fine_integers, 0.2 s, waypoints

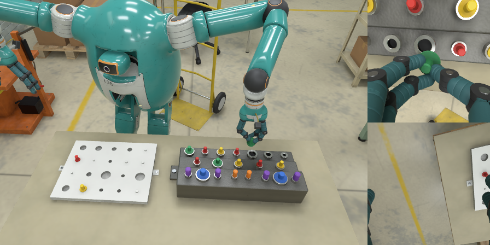R 340 -285 276, 0 0 -100, 0 100 0, 126, tips 0 -75 146, 12 74 147, -12 74 147. L 256 534 125, 4 11 -99, 17 -98 -10, 0, tips 0 9 144, 12 -12 147, -12 0 143. Base. Camera 960 456 830, -71 -17 -69, -23 97 0
33992,-28490,27633,-4,31390,12,12610,0,-7491,14558,1152,7368,14672,-1151,7368,14672,25558,53418,12488,-30272,-2617,-714,0,0,917,14447,1151,-1175,14723,-1152,15,14299,0,0,0

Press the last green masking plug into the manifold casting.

34022,-28506,27621,-3,31395,6,12610,0,-7487,14560,1152,7360,14675,-1151,7360,14675,25053,54495,12443,-30226,-2608,-710,0,0,-190,13918,1151,564,13976,-1152,240,14201,2,-3,1
